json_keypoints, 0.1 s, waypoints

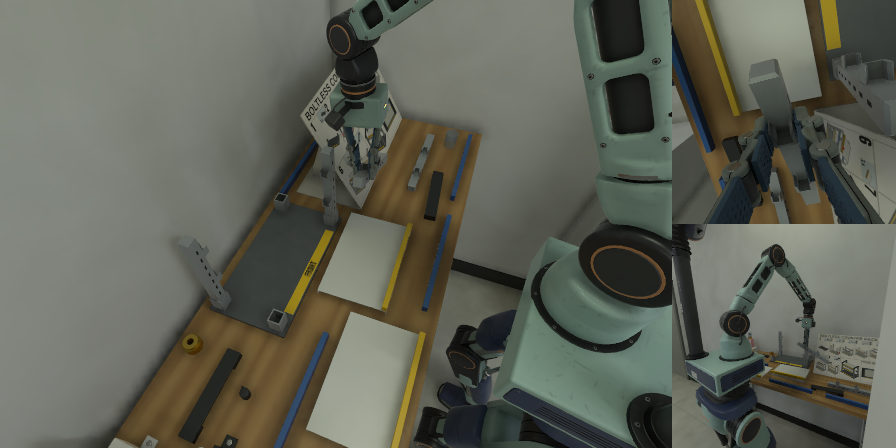R 468 -140 1009, -11 1 -99, 97 20 -11, 21. Base. Camera 216 395 1564, 33 -53 -79, -87 -50 -3
{"arm": {"points": [481.3, -141.2, 1128.5, 447.4, -144.1, 1011.6, 487.7, -136.0, 1007.0]}, "base": [0.0, 0.0, 0.000]}

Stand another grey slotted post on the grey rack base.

{"arm": {"points": [489.3, -103.1, 1138.3, 463.2, -67.5, 1026.2, 483.1, -63.4, 1024.8]}, "base": [-0.2, 0.1, 0.000]}
